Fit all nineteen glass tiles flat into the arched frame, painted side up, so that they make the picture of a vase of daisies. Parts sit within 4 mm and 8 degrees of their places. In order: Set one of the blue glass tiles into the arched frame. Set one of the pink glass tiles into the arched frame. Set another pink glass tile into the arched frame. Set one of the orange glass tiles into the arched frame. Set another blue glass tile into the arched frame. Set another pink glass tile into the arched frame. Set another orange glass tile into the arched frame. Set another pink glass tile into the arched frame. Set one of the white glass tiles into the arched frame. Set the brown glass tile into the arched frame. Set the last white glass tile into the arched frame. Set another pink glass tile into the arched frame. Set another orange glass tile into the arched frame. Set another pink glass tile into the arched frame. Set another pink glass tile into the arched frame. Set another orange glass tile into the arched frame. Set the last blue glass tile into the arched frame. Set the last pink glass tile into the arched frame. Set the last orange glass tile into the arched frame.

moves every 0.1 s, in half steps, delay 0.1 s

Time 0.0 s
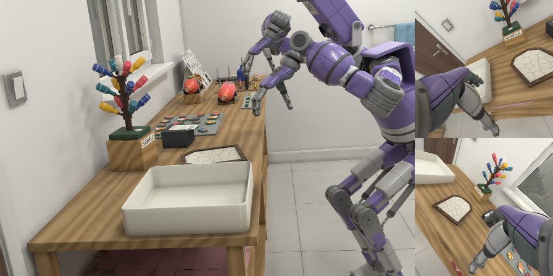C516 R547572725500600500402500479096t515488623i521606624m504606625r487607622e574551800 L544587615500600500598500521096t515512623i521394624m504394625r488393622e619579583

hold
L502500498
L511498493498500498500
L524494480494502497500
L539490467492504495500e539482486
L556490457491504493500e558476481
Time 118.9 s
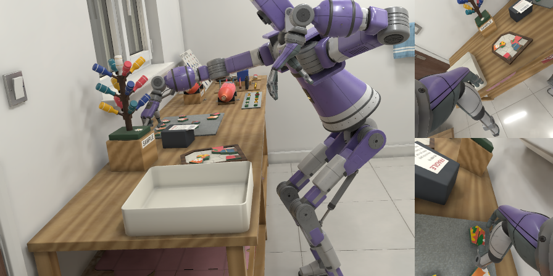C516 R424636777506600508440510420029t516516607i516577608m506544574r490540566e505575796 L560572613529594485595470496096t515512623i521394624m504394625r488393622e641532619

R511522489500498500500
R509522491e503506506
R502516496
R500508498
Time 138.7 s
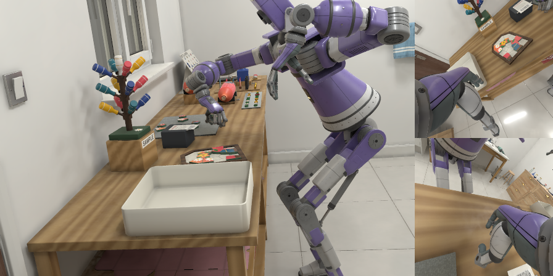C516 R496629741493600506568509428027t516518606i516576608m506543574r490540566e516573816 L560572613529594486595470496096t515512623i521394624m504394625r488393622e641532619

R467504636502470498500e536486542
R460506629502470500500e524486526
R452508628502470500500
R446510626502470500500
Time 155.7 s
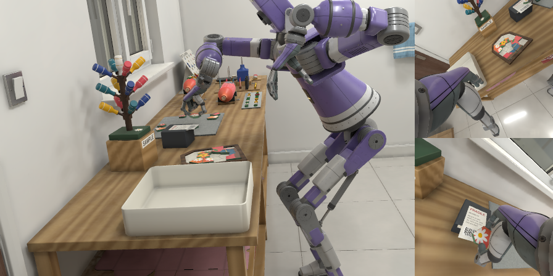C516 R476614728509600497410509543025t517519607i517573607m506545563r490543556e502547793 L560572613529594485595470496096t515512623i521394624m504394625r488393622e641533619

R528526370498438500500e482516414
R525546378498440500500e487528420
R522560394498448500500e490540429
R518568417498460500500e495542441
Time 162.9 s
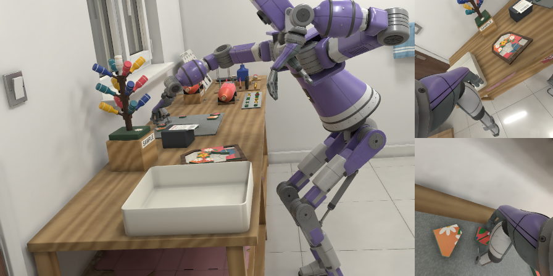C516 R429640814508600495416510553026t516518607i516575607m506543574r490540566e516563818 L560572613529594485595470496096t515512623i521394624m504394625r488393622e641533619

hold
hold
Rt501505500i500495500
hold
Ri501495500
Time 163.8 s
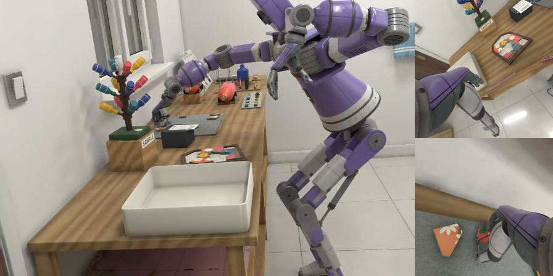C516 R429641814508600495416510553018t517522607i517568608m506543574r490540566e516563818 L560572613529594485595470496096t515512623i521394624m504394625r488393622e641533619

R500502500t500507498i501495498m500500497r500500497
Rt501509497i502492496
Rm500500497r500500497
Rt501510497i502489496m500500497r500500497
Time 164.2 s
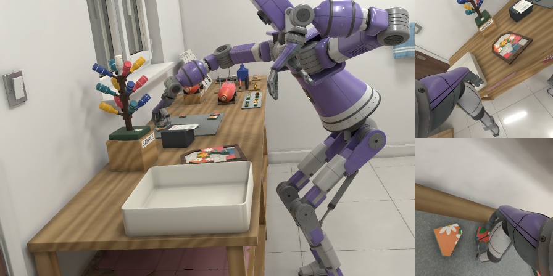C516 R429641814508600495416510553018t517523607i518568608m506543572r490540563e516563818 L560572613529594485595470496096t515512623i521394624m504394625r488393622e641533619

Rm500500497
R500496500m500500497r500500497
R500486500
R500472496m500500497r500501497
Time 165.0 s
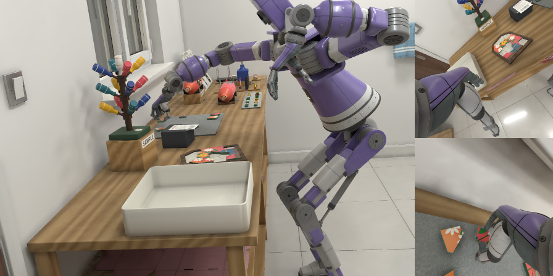C516 R431632810508600495413510548018t517523607i518568608m506543565r490542557e518560820 L560572613529594485595470496096t515512623i521394624m504394625r488393622e641533619

R541444403500456500500e518468520
R549448386500448498500e517474516
R551456380500446498500e511480509
R551464378498446500500e504484502
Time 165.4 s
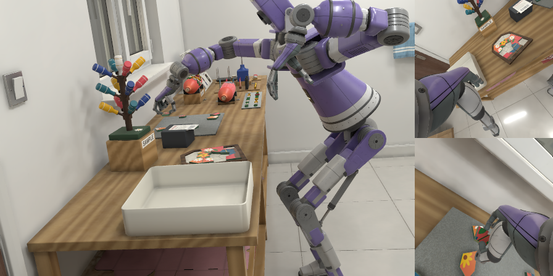C516 R440620789509600499402509517018t517523607i518568608m506544563r490542556e522554825 L560572613529594485595470496096t515512623i521394624m504394625r488393622e641533619

R552470376498444500500e495486493
R552478376500444498500e485488485
R554484370500442498500e474486474
R554490372498442498500
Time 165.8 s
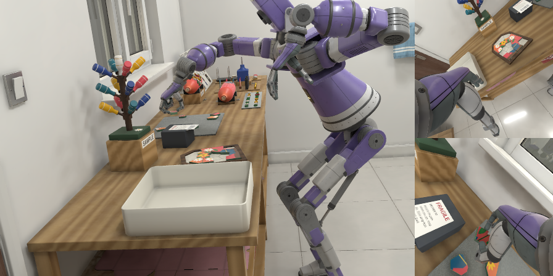C516 R451614763509600503403509476018t517523607i518568608m506544563r490542556e521550823 L560572613529594485595470497096t515512623i521394624m504394625r488393622e641533619

R554494372498442498500
R554498374498444498500
R554500374500444500500e457494440
R554500376498444500500e458494434
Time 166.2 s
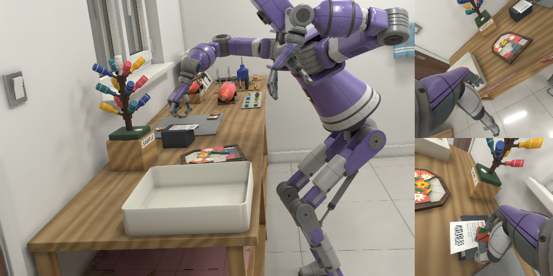C516 R463613735507600506423510437018t517523607i518568608m506544563r490542556e513549815 L560572613529594485595470496096t515512623i521394624m504394625r488393622e641533619

R553500378498444500500e458498428 Le502496502
R551502378498444500500e459506418
R552508376500446500500e462512410
R554518376500446498500e465518398
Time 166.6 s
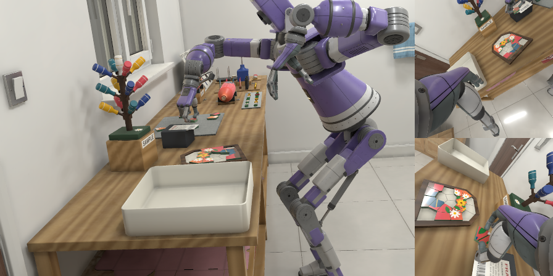C516 R474614708504600509456510411018t517523607i518568608m506544563r490542556e504549799 L560572613530594485595470496096t515512623i521394624m504394625r488393622e641533619

R551526378498446500500e473528399
R553538380498444500500e480540392
R551548384498446500500e488550386
R544554398498454500500e499554398
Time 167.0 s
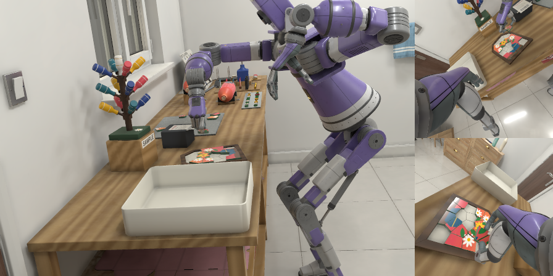C516 R485620682501599510495510401018t517523607i518568608m506544563r490542556e498554776 L560572613529594485595470496096t515512623i521394624m504394625r488393622e641532619

R536560417500462500500e508554410
R528550438500472502500
R518534459498482502500
R510522477498488502500
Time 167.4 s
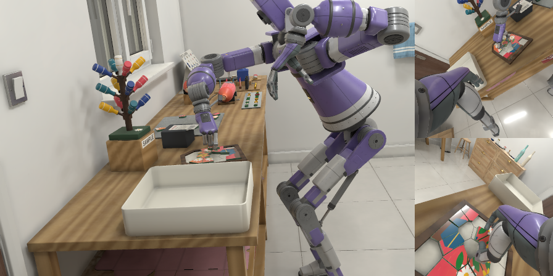C516 R492632666498599510520510403018t517523607i518568608m506544563r490542556e499565756 L560572613529594485595470496096t515512623i521394624m504394625r488393622e641533619

R503520490
R500514498
hold
hold
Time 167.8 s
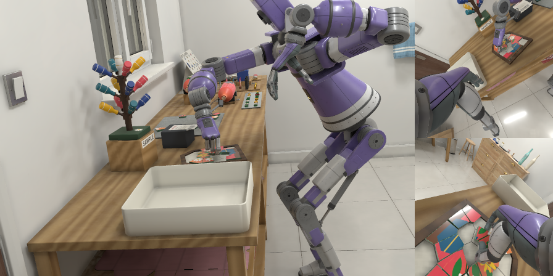C516 R493635663497600509524510403018t517523607i518568608m506544563r490542556e500569752 L560572613529594485595470496096t515512623i521394624m504394625r488393622e641533619

hold
R498504500
R498508500
R500510500
R500510500
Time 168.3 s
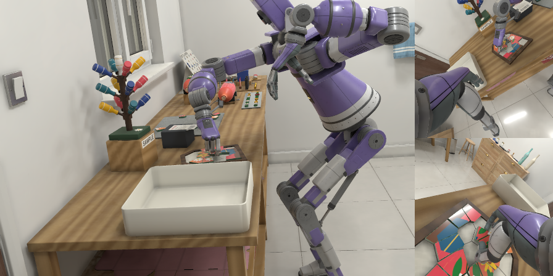C516 R493636663497600509524509403018t517523607i518568608m506544563r490542556e500570752 L560572613529594485595470496096t515512623i521394624m504394625r488393622e641533619

R500510500
R500510500
R498508498
R498506498
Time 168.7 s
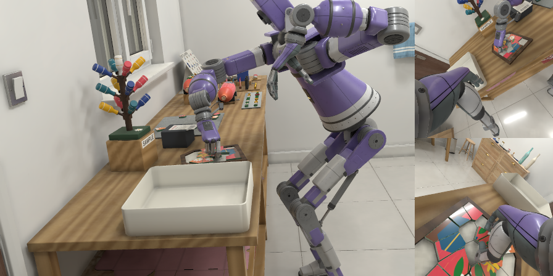C516 R493638663497600509524510403018t517523607i518568608m506544563r490542556e501571752 L560572613529594485595470496096t515512623i521394624m504394625r488393622e641533619

hold
R498500500
hold
R500500500
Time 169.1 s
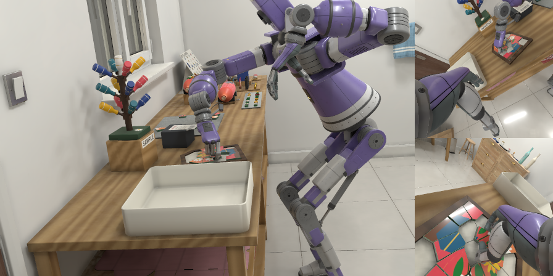C516 R492639663497600509524510403018t517523607i518568608m506544563r490542556e501572751 L560572613529594485595470496096t515512623i521394624m504394625r488393622e641533619

Rt500508497i500492497r500501499
Rt500503499i500497499r500500499
Rt500499500i500501500r500499500
Rt500498500r500499501
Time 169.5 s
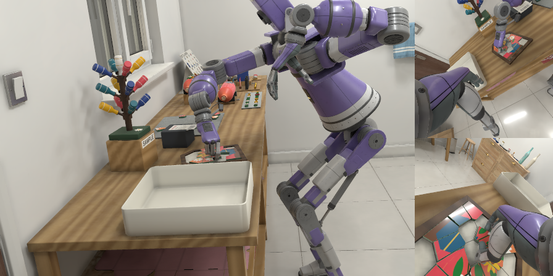C516 R492639663497600509524509403018t517523608i517568608m506544563r490543556e501572751 L560572613529594485595470496096t515512623i521394624m504394625r488393622e641533619

Rt500497500i501502500r500500501
Rt500497500i500504500m500500501
Rt499494500i499508500m500499505r500499504
Rt499496499m500500506r500499505
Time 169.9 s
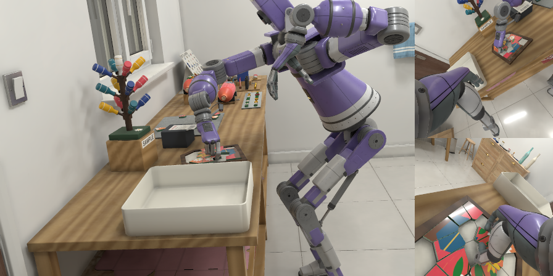C516 R492639663497600509524509403022t517520608i518570608m506544563r490542557e501572751 L560572613529594485595470496096t515512623i521394624m504394625r488393622e641533619

Rt499498499i499504499m500500506r500499505
Rm500500506r500499505
R500498500r500499504
R500490500m500500503
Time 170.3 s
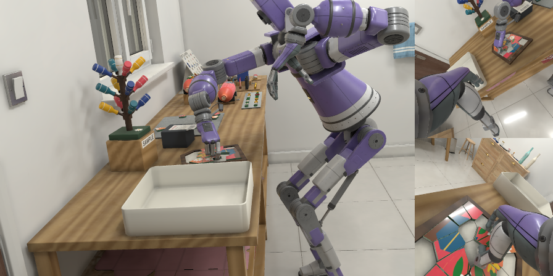C516 R492639663497600509524509403029t516517607i517577607m506544571r490541563e501572751 L560572613529594485595470496096t515512623i521394624m504394625r488393622e641533619

R500480502r500500502
R497472506500504500500
R495464514500512498500e490466517
R489450535500528498500e486448545
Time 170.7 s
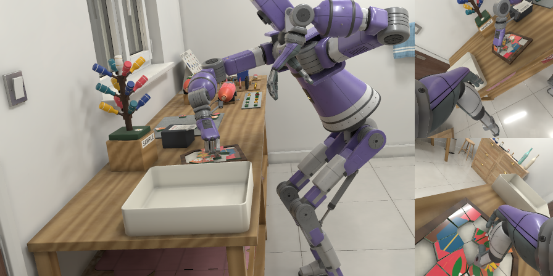C516 R492635664497600509523509403029t516517607i517577607m506544574r490540566e500570753 L560572613529594485595470496096t515512623i521394624m504394625r488393622e641533619

R480440560500544500500
R472438590500564500500
R466442609500580500500
R463452621500590498500
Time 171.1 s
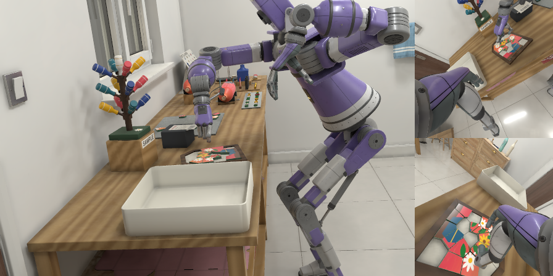C516 R488623676500600509490509401029t516517607i517577607m506544574r490540566e498556768 L560572613529594486595470496096t515512623i521394624m504394625r488393622e641533619

R458460629500596498500e521450602
R460474627500596498500
R458482631502598498500
R458492629502598498500e526492567
